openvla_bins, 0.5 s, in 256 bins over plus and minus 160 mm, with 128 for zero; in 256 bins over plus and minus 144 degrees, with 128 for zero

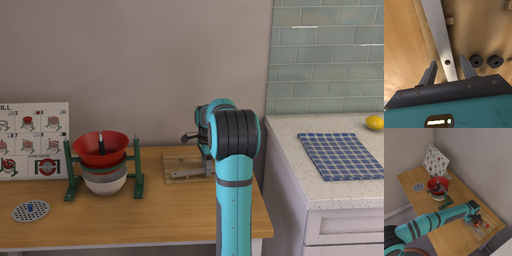R 57 159 1656, 1 90 44, -23 -43 87, 55. Camera 902, 0 -90 -44

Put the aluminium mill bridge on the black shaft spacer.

128 130 129 128 128 128 35
